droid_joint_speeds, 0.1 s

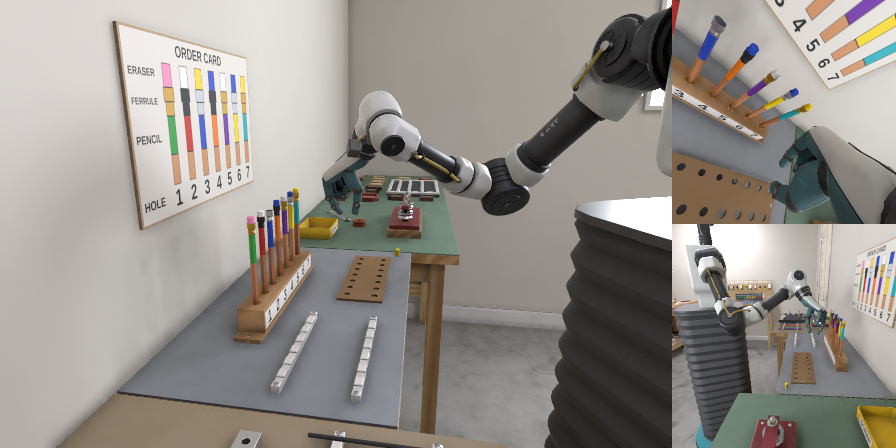R joints 10 41 113 10 -105 36, 400 -482 1041, -23 -17 -96, 78 -62 -8, 11, tips 15 29 124, 15 65 125, 7 43 74, -10 40 66, -22 40 58. Torso joints 439. Base. Camera 612 414 1254, -20 -95 -26, -98 21 -1

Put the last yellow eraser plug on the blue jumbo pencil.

[-0.56, 0.35, -0.09, -0.10, -0.01, 0.55, 0.89, 0.000, 0.000, 0.000, 0.000, 0.000, 0.000, 0.000, 0.000, 0.000, 0.000, 0.000, 0.000, 0.000, 0.000, 0.000, 0.000, 0.000, 0.000, 0.00]
